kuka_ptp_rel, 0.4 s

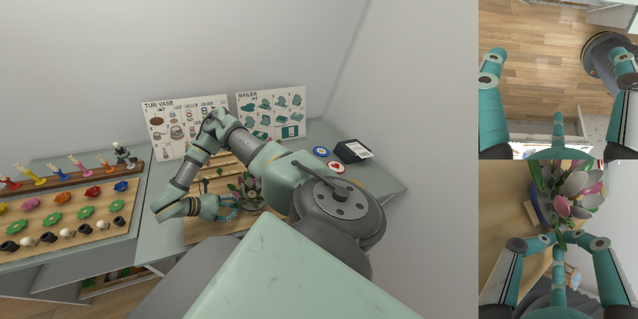R joints 84 26 -123 115 -134 139 31, 281 -286 68, -41 -73 -54, -84 8 53, 10, tips 0 -11 145, 14 8 146, -10 6 145. L joints 115 44 -100 74 -120 127 -105, 554 334 340, 0 0 -100, 0 -100 0, 142, tips 0 82 147, 71 -41 147, -71 -41 147. Torso joints 375. Base. Head -51 45. Camera 78 -63 613, 45 -55 -70, -77 -63 0

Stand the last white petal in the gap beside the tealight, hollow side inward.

R: PTP_REL {A1 2.56, A2 -0.34, A3 2.87, A4 0.92, A5 1.91, A6 0.73, A7 0.15}
R: GRIP(18.4)
R: SET_thumb({thumb_x 0.0, thumb_y -3.8, thumb_z 0.9})
R: SET_index({index_x 0.4, index_y -0.4, index_z -0.2})
R: SET_middle({middle_x -1.7, middle_y 0.7, middle_z 0.9})
